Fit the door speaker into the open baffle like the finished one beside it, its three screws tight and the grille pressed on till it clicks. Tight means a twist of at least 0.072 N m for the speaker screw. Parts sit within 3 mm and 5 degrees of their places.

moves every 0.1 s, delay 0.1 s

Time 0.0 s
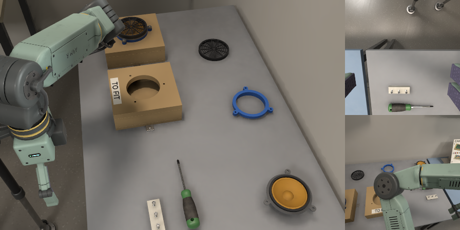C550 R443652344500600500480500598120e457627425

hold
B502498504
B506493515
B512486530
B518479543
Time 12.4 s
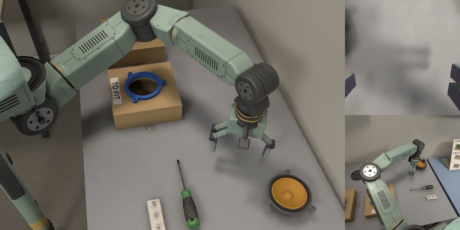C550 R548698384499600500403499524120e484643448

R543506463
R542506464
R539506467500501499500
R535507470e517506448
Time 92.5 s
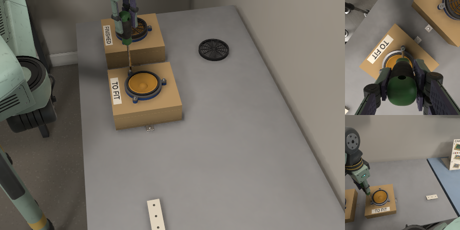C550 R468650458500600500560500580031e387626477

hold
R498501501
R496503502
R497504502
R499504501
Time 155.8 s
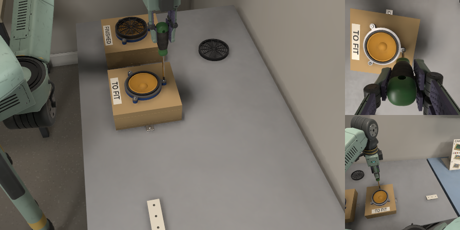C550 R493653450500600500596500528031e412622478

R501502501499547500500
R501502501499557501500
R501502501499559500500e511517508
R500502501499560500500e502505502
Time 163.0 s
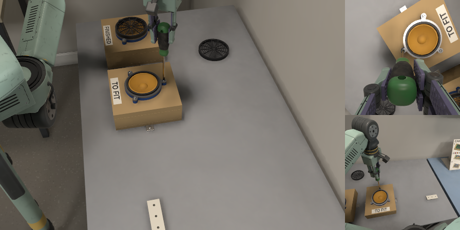C550 R494653449500600500421500561031e419631483

R500502500500560500500e500504502
R499502500500555500500e498500500
R500502500500534500500e497497499
hold
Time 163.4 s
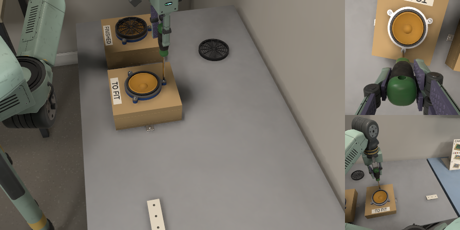C550 R493653450500600500470500595031e418631483

hold
R500502500500502500500
hold
R500501500500500500500
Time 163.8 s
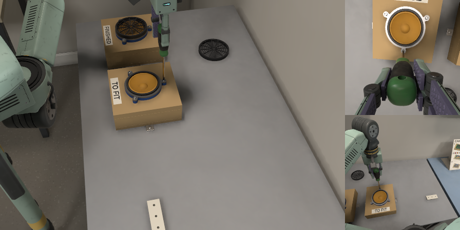C550 R493653449500600500472500596031e418631483

R500496500500496500500
R500492499500492500500
R501490495500492499500
R502494489501492498500
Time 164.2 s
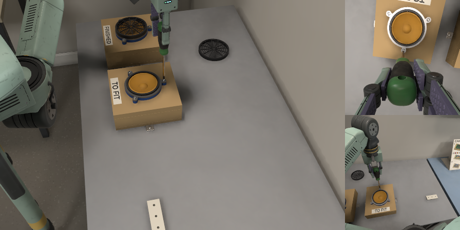C550 R494651448501600500463500593031e418628481

R506498475503486495500
R509501461504480493500
R510506452505476492500e514484488
R511511447505473492500e530493491
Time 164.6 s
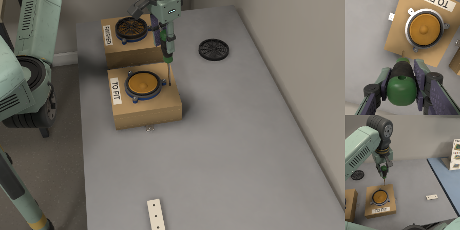C550 R497652433509599507440499580031e421621477

R511514447506473493500e543495489
R511516448507473493500e549492482
R510519448508473494500e554491475
R509521449508474495500e561497469
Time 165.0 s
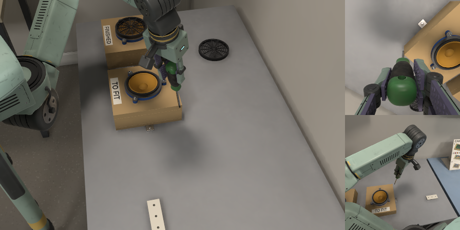C550 R501659410512597523413500549031e441617468

R510523451508475496500e565503464
R510524451509474497500e565505456
R509524450509474498500e560505448
R508524450509475498500e552506444
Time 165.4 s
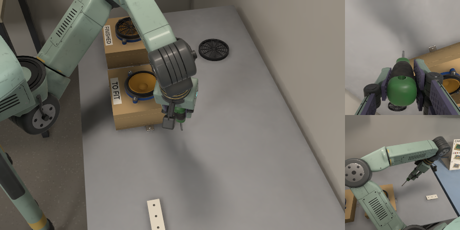C550 R505669389504592540401499512031e469619448

R508524453507477499500e541506445
R508525456504480499500e531507452
R507526462498487499500
R506526468492494498500
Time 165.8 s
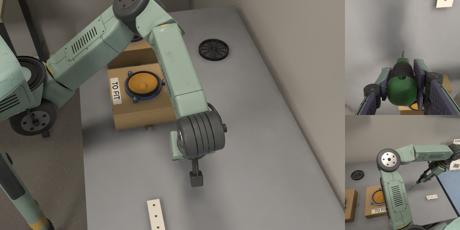C550 R508680370492588547401500483032e483622427

R505530471486498497500
R506535475482499497500
R505534480483500497500e511534519
R504534483484500497500e511539521
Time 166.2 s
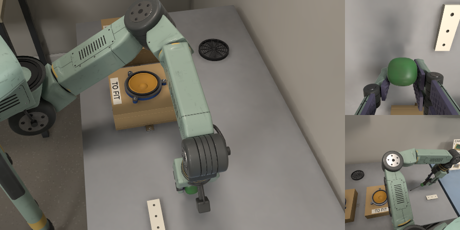C550 R510696357495597525402500481032e489632428

R503534487484500497500e506533522
R502532491486500497500
R501526495490500498500
R501520498493500499500
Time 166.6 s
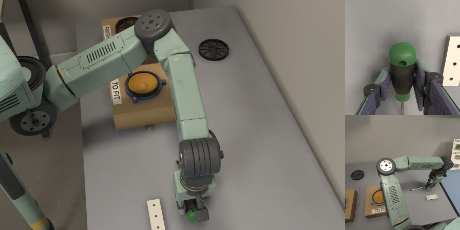C550 R511708354498600509402500481032e491644436

R501513499495500499500
R500507500
R500503500
hold
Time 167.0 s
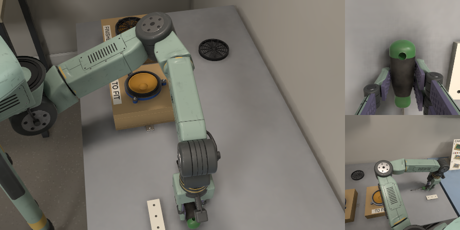C550 R511711354499600506402500481031e490646438

hold
R500501500
R500501500499500500517
hold
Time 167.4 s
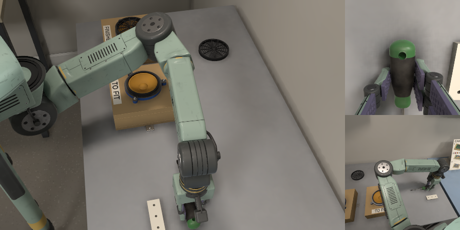C550 R511711354499600506402500481033e490646438

hold
hold
hold
hold
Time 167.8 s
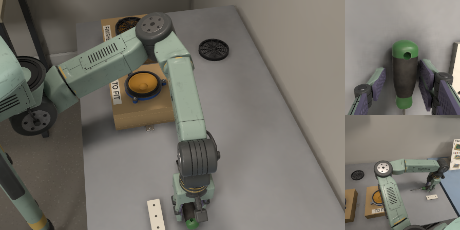C550 R511711354499600505402500481048e490647438

hold
hold
R500496500
R500490500
R500481501
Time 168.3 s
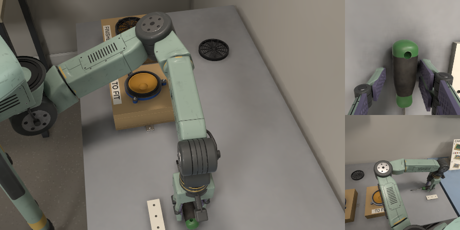C550 R511708354499600505402500481048e490646438

R501475503501500500540
R502476513500499500540
R504481525500498500540
R506487539500498500540
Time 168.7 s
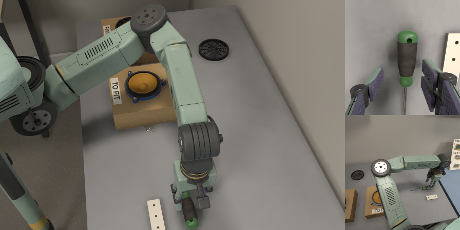C550 R512699359499600505402500479063e486641443

R507490549500497500540
R508493553499497500540
R508494554499497500540
R508494555500496500500
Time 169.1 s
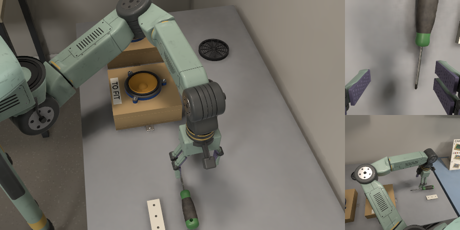C550 R516695385499600503403500474102e474642460

R508493554501496500500
R509493554500497500500
R509494553500497500500
R509496555500496500500
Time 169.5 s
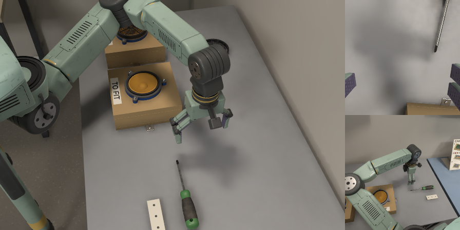C550 R520693406499600503405500470120e462644472

R508498555500496500500
R508499555500497500500
R508500555501497500500
R508501554501496500500
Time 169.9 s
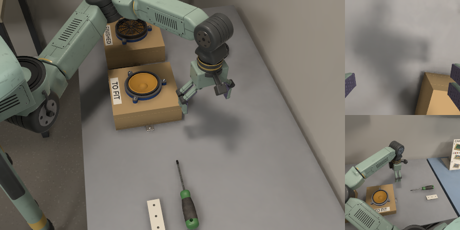C550 R524692433499600502407500464120e451647479

R509501554500496500500
R509504555500497500500e484501507
R508508553500497499500e485495505
R508510553500496499500
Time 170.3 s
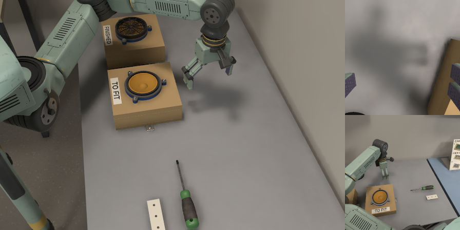C550 R528694454499600501408500460120e444647483

R508511552501496499500
R509513553501497499500
R509513553500497500500
R509512552500496500500
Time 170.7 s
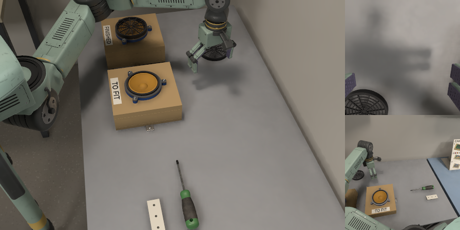C550 R531699478499600500410499455120e443651484

R509513552500496499500
R509513553501497499500
R508514550501497499500
R507516540
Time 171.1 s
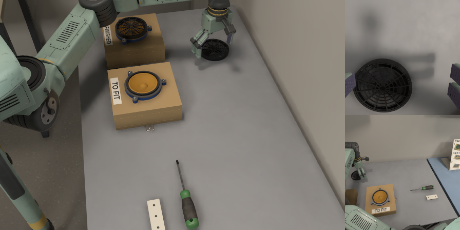C550 R535705500499600500413499451120e447655483

R506518531501498499500
R504516516
R503512505
R502506500
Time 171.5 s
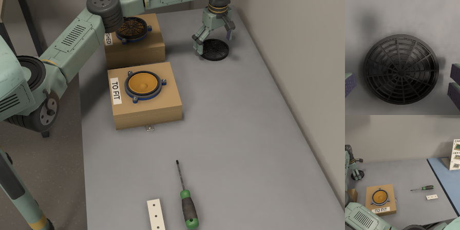C550 R537712509500600500414500449120e451659482

hold
hold
hold
R500503500
R501506500
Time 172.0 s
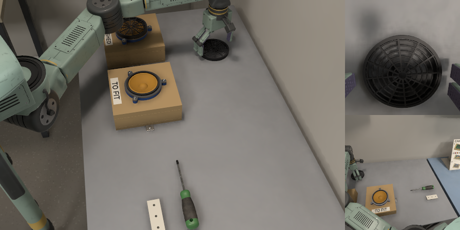C550 R537712509500600501414500449120e450659482

R501508500
R500507499
hold
hold
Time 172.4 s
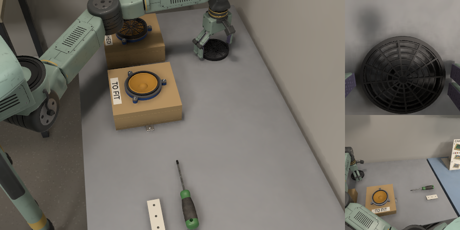C550 R537715509500600501414500449120e450661483

hold
R501500500499500500478
hold
R500500500
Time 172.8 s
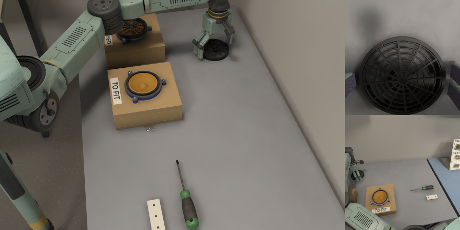C550 R537715509500600500414500449116e451661482

hold
hold
hold
hold
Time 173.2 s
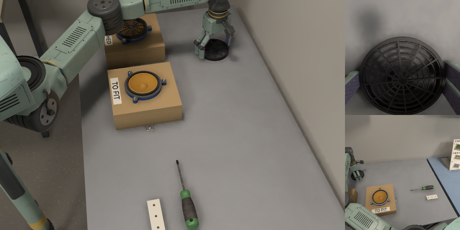C550 R537715509500600500414500449108e451661483

hold
R499496499
R497491497
R491483491
R484477483500499500500
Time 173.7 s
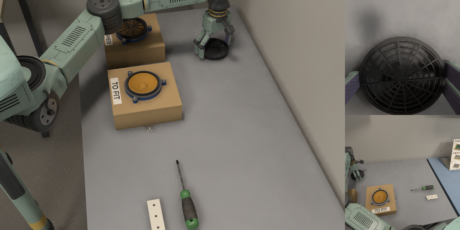C550 R535711507500600500414500449108e448658483

R475474474
R470474467500499501500
R468475465499498501500
R467475464
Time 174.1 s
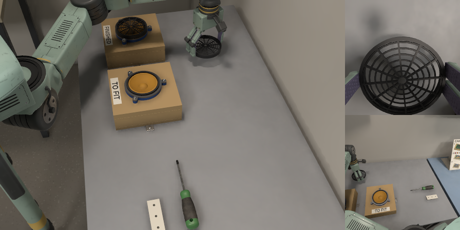C550 R525701496501600501415501448108e433652487

R465476463499498501500
R466480464499498501500
R466483462499498501500
R465487461
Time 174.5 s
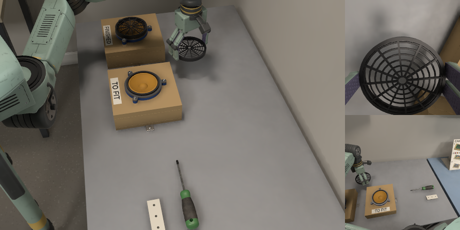C550 R510692480501600502416502446108e419646488

R464492461498498501500
R463496460
R463498460499498501500
R464500461499498501500
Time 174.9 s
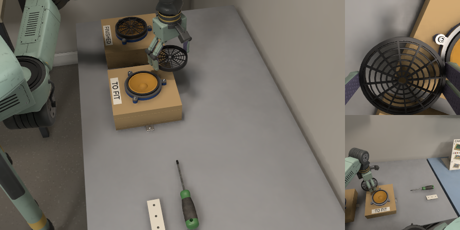C550 R494689463501600501418501443108e407643488

R466501462
R469502467499499501500
R479503478
R489504487499499500500
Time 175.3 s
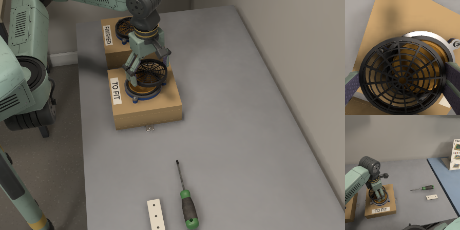C550 R479690448500600501419501442108e398642486

R496503494
hold
hold
hold
R500503501499500501500
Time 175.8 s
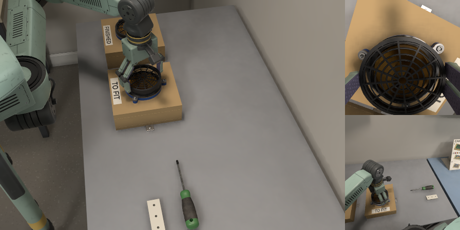C550 R478690446500600500419501441108e398642486

R500506501
R500508500
R500509500
R500507500
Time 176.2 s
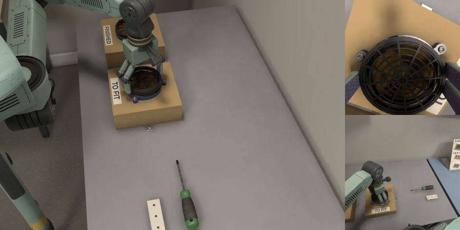C550 R478694447499600500419499441108e398644487

R499505500
R500503500
R500504500500500500500
hold
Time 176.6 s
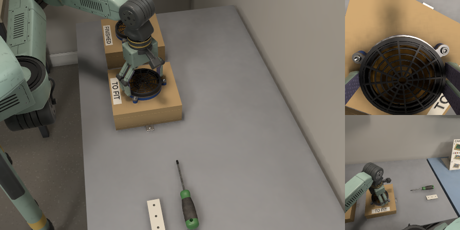C550 R478695447500600500419500441108e398644487

hold
R500501500
R500499500
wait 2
R500499500500500500514
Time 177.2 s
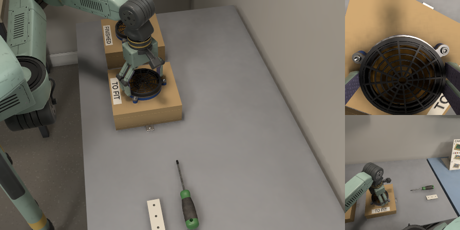C550 R478694447500600500419500441108e398644487

hold
hold
hold
hold
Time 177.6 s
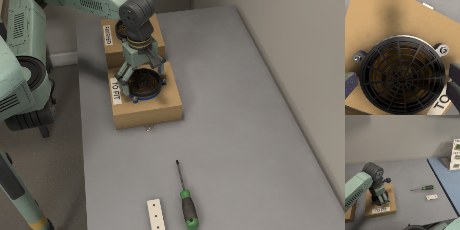C550 R478694447500600500419500441120e398644487

hold
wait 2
R500496500
R500491500
R500483500
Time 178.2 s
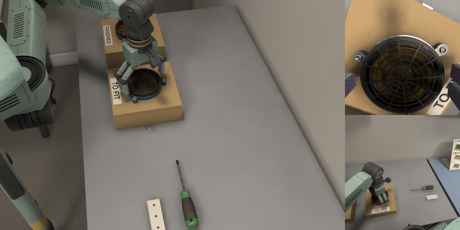C550 R478692447500600500419500441120e398643487

R499475499
R496469496
R492465494
R490463492
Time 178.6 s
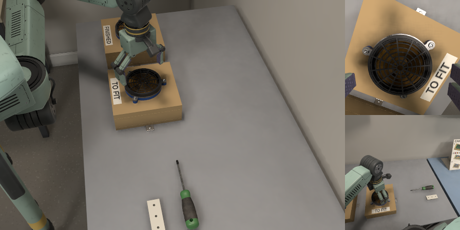C550 R476679445500600500419500441120e397638485

R489464491
R491474493
R494483495
R497493498
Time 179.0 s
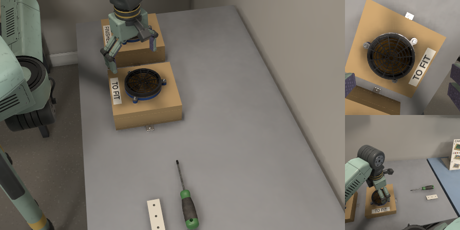C550 R472667442500600500419500441120e395633482

hold
R500500500
hold
hold
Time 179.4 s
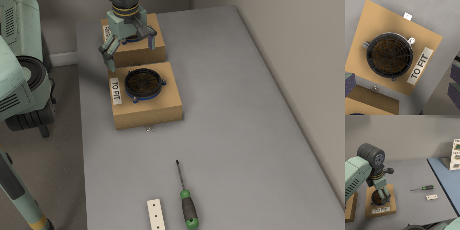C550 R472667442500600500419500441120e395632482

hold
hold
hold
hold
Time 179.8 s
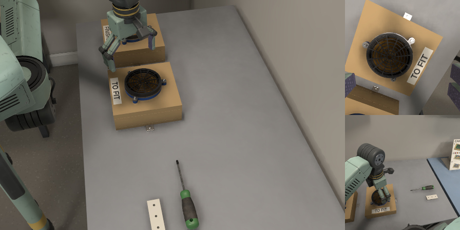C550 R472667442500600500419500441120e395632482

hold
hold
hold
hold
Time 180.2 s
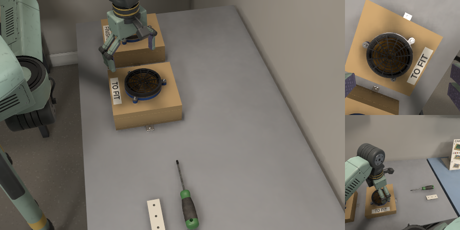C550 R472667442500600500419500441120e395632482

done
